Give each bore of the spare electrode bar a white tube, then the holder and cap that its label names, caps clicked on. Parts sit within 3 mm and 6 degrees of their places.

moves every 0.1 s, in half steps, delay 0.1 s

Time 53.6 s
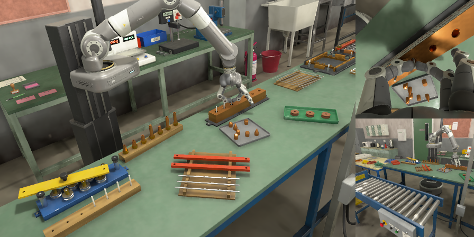C530 R563682602507600501600493499001t500486657i530595676m500510660r470600675e491541591

R500478500498500501500t500496500m500503500r500499500
R502464499499500506500
R497464500498500511500t500505501i500530481m500496501r500525482
R489476498498500514500
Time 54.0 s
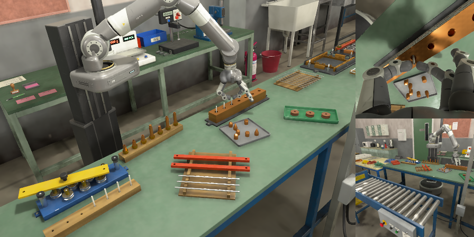C530 R563676602504600501600496499008t500482657i530596676m500513660r470600674e490539591

R487492500500500513500m500495500
R493500500t500505500m500496500
R499508498t500500499m500498499
R503516500t500503498i500499501m500494497r500498502
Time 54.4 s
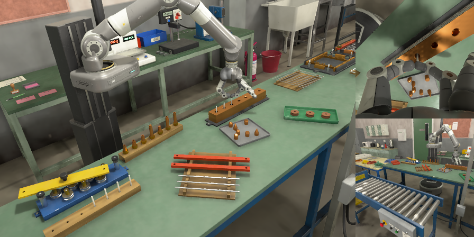C530 R561675602497600500600503499000t500488658i530624658m500509661r470624657e490539591

R503520500t500502498i500495504m500495497r500493506
R503522500t500502499i500494505m500496498
R499520498i500495504r500494505
Rt500501500i500495504m500499501r500495503
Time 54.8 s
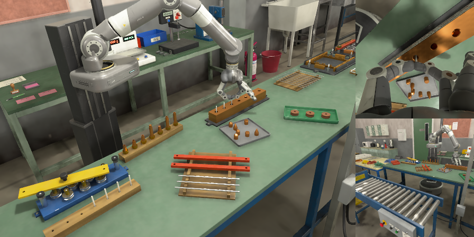C530 R562677602498600500600502499000t500488657i530620661m500506658r470619662e491542591

Ri500495504r500496503
Rt500501500i500496503r500497502
Rt500501500m500500502r500496502
R494510499t500500499
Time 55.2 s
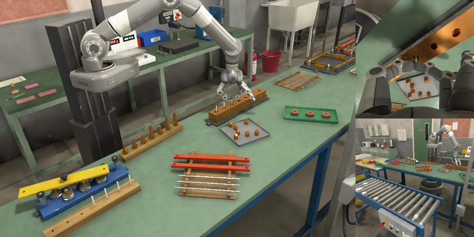C530 R562678602498600500600502499000t500487657i530615665m500506657r470614666e491542591

R494502499t500500499i500498501m500501502r500498501
R494494499t500499500
R496488501t500500501i500498501
R497480500i500501500m500501500r500501500
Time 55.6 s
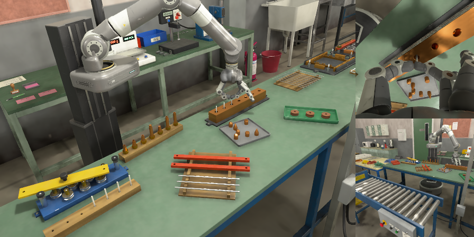C530 R561677602497600500600503499000t500486657i530612667m500507659r470611667e491541591

R499476498t500497501i500506496m500505501r500507496
R494480492t500493500i500511492m500510501r500511492
R483490480t500493500i500506495m500510501r500511491
R464498462i500505496r500506495
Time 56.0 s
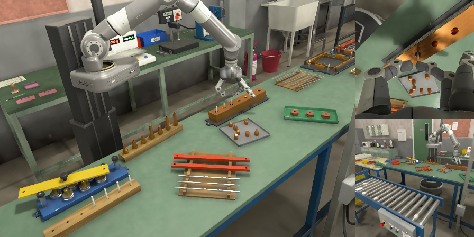C530 R560672601498600500600502499008t500483658i530618663m500514660r470619662e489538590

R448500439i500505496m500503500
R435500426r500504496
R430500422500500500500t500500501i500505496r500502498
R429500421m500499500
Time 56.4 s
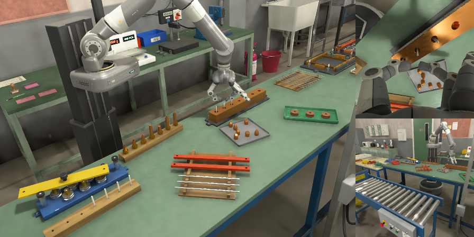C530 R550673589498600500600502499016t500479657i530621660m500519660r470623658e485530583

R429500421500500500500t500501500
R429500421t500501500
R429500421500500500500
R429500421
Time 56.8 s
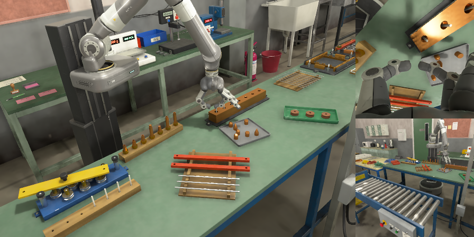C530 R534673572499600500600501500015t500480658i530625657m500518660r470625657e480521573

R429502421499500498500
R430502422
R430500422
R429500421
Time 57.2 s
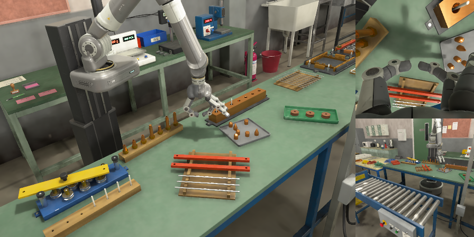C530 R516673552500600500600500500014t500480658i530625657m500518660r470625657e473516561

R429500421500500500500
R429502421
R429502421499502498500
R432500421
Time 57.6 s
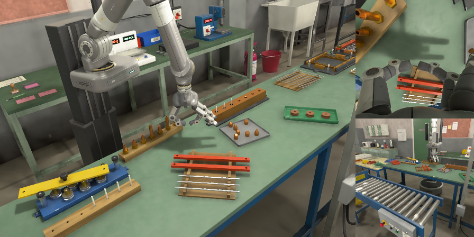C530 R500673534501600500600499500014t500480658i530625657m500518660r470625657e466512548

R430500422500500500500
R429502421500500500500
R429502421
R429502421499500498500
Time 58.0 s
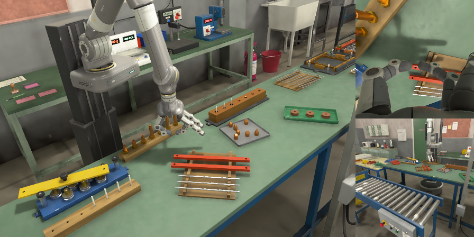C530 R486673519502600500600498499014t500480658i530625657m500518660r470625657e455511535

R429500421
R429500421
R430502422500500500500
R430502422
